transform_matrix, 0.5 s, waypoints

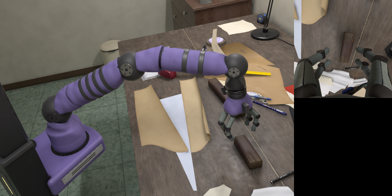R 345 -619 117, 3 -7 -100, 84 -54 6, 68, tips 18 -42 147, 18 42 147, -18 42 147, -18 -42 147. Camera -413 -919 822, 61 57 -55, 59 -79 -15
matrix: 0.546 0.837 0.032 0.345 0.837 -0.543 -0.066 -0.619 -0.038 0.063 -0.997 0.117; gripper: 0.068; thumb: 0.018 -0.042 0.147; index: 0.018 0.042 0.147; middle: -0.018 0.042 0.147; ring: -0.018 -0.042 0.147

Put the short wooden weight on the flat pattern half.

matrix: 0.689 0.725 0.021 0.350 0.724 -0.685 -0.085 -0.642 -0.047 0.074 -0.996 0.096
